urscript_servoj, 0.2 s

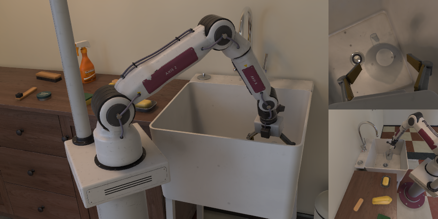R joints 1 59 92 30 19 -63, 638 33 138, 23 16 -96, 57 -82 0, 144. Camera -205 -1055 988, 31 85 -43, 92 -38 -8
servoj([0.0192, 1.0237, 1.6013, 0.5232, 0.3300, -1.1078])
rq_move(0)

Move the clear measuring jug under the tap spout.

servoj([0.0106, 1.0910, 1.5540, 0.5558, 0.3078, -1.1333])
